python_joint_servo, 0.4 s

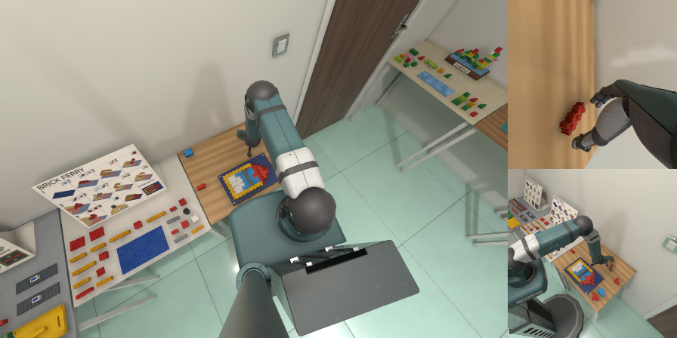R joints -3 78 94 -38 -52, 634 17 50, 35 -46 -82, 73 68 -6, 75, tips 15 2 125, 21 92 126, 4 92 125. Torso joints 825. Base. Camera -2 157 994, 40 -11 -91, -27 -96 0
arm.servo_j([-0.060, 1.363, 1.634, -0.663, -0.910])
arm.gripper.move(0.075)
arm.move_thumb(0.015, 0.002, 0.125)
arm.move_index(0.021, 0.092, 0.126)
arm.move_middle(0.004, 0.092, 0.125)
torso.move(0.825)
base.move(0.000, 0.000, 0.000)

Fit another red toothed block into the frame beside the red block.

arm.servo_j([-0.063, 1.391, 1.625, -0.709, -0.944])
